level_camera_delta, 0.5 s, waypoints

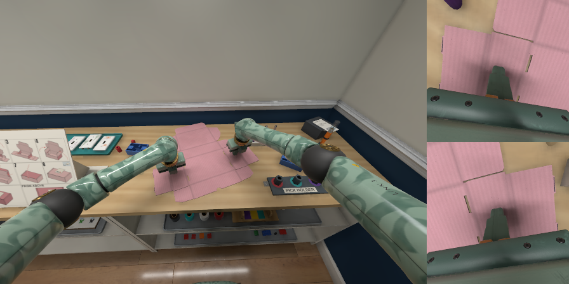R 115 555 511, -8 97 25, 93 -1 37, 0. L -183 555 394, -9 97 24, 93 0 37, 0. Base. Head -2 43. Camera 572, 0 68 73, 100 0 0

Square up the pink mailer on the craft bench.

R485503449500500500500 L481502457500500500500 B500500500 E501500
